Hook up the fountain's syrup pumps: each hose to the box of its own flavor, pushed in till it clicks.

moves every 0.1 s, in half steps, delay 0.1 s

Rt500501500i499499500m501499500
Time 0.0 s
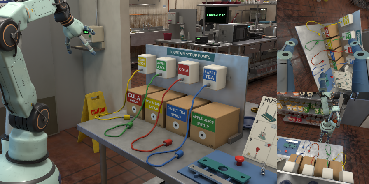C516 R435541594535575556593465488142t500418647i571541647m429541647e388517479

Rt500503500i495497501m505497501
Rt500512503i480488506m520488506
Rt500513503i480488505m520488505
Rt500513503i480488504m520488504
Rt500510501i479488501m521488501
Rt500508501i479489500m521489500
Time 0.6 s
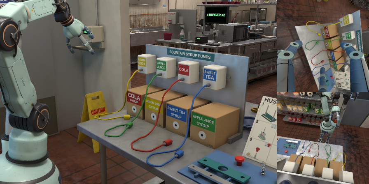C516 R435541594535575556593465488104t500433650i549528652m451528652e388517479

Rt500508500i480489498m520489498
Rt500508499i481489497m519489497
Rt500509498i483490496m517490496
Rt500511497i485491496m515491496
Rt500510497i487493497m513493497
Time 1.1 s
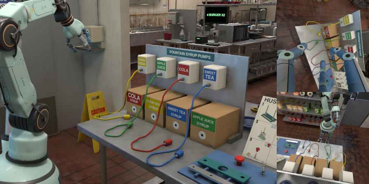C516 R435541594535575556593465488051t500446649i521512649m479512649e388517479

hold
Ri495497499m505497499
R501506503501500503500
R505514510504502506500
R510530521509506512500
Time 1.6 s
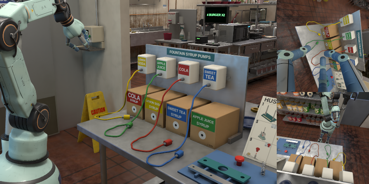C516 R435542595534575557593466488030t500455646i510506647m490506647e386517480

R516546531513510517500
R522556540518512521500
R523562542521514525500
R523564542523514525500
R523566542523516523500
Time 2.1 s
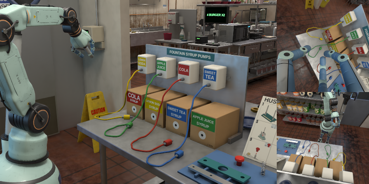C516 R440555605527572564596487474029t500455646i510506647m490506647e380513491

R525566543524518522500
R522566544522520521500
R523568547520522520500
R523568549519522518500
R521568546515524516500
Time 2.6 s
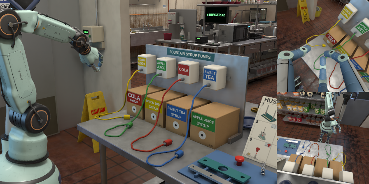C516 R447573617526563573589513457029t500455646i510506647m490506647e386509504

R520564544512524513500
R516558542509524510500
R517556540505524508500
R515554540502522507500
R517556540498524506500
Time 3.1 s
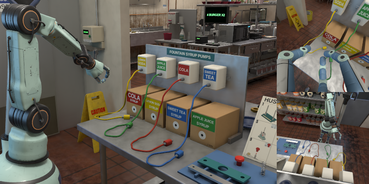C516 R453590629536560572575527440029t500455646i510506647m490506647e398508520

R518556543497528503500
R519564547493532502500
R520566550491532501500
R519564547489534500500
R518562543487534500500
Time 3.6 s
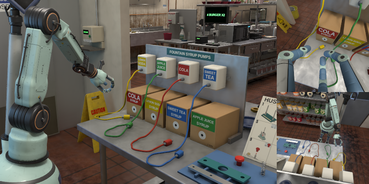C516 R459607641552565556555525420029t500455646i510506647m490506647e408512545

R515560540485534499500
R514558537485532499500
R515558535485532501500
R514556533485532501500
R512554532487532502500
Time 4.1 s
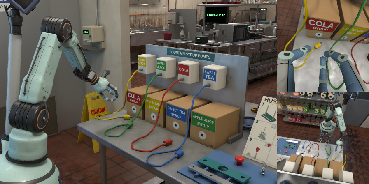C516 R463624651565571527527512404029t500455646i510506647m490506647e412525571

R513552528488532504500
R512550526488530504500
R510542521490526505500
R506536517494522504500
R504524512497516503500
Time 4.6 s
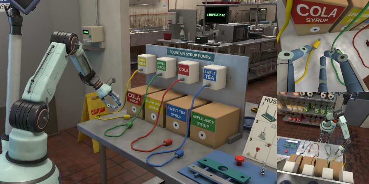C516 R466637657565576500499501400029t500455646i510506647m490506647e414541588

R504514508497510501500
R501506503499504502500
hold
R500500500500500500500
hold
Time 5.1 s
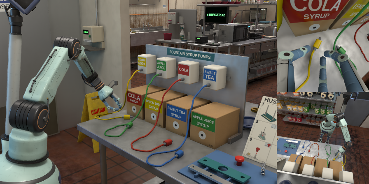C516 R467640658564577495492500400029t500455646i510506647m490506647e414544591

hold
hold
R506506500
R515514501
R525526501
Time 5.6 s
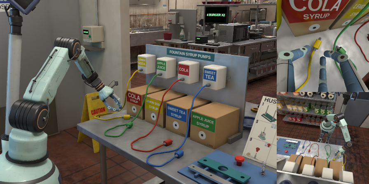C516 R468641658564577495492500400029t500455646i510506647m490506647e415545591

R534534500
R536540500
R530546500
R519542501
R508532501
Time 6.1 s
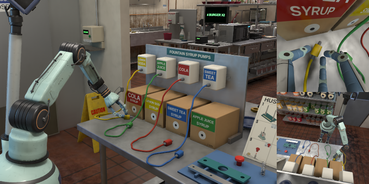C516 R476652658564577495492500400029t500455646i510506647m490506647e420552595

R504522499
R503514499
R503506499
hold
R500500500
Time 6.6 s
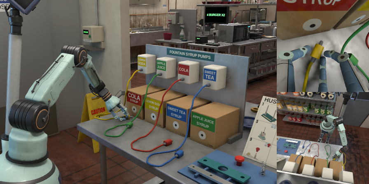C516 R477656658564577495492500400029t500455646i510506647m490506647e420554596

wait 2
Rt500505500i496497500m504497500
hold
Ri495497500m505497500
Rt500505500i496498500m504498500
Rt500505500
Rt500505500
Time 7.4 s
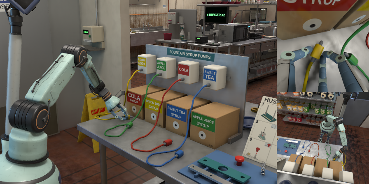C516 R477656658564577495492500400020t500461647i507503648m493503648e420554596

Rt500505500
Rt500511497i483491489m517491489
Rt500523491i470484475m530484475
Rt500532485i462479461m538479461
Rm537480462
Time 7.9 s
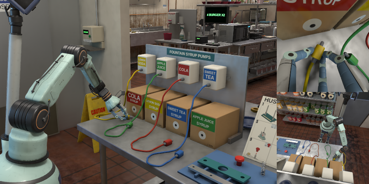C516 R477656658564577495492500400014t500466646i505502647m495502647e420554596

Rm537479462
hold
Ri463479462
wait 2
R498494499
R496486499
R496468492500498500500
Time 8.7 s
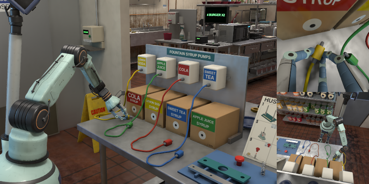C516 R477655658564577495492500400013t500467645i505502647m495502647e420553595

R495450483501496503500
R498446470500488506500
R503458452500478513500
R512470438503470516500
R518480434505470515500
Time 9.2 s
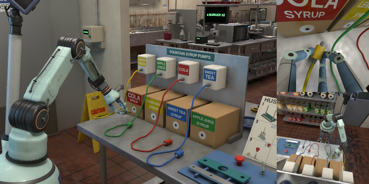C516 R476644650559580504505500400013t500467645i505502647m495502647e421537581

R526488435508470514500
R539494435512470513500
R552496434515470512500
R563500434517472511500
R567506444521474506500
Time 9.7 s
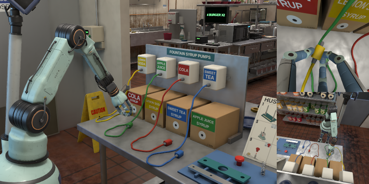C516 R486641633546585528533513406013t500467645i505502647m495502647e427526562

R570512453522474504500
R563518472521474501500
R559520490520476499500
R551518502518480496500
R540518508517484495500
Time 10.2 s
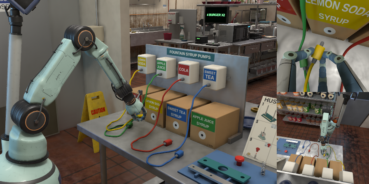C516 R504645625535577553554530421013t500467645i505502647m495502647e440531557

R527514508512488496500
R517508506508492496500
R509504503
hold
hold
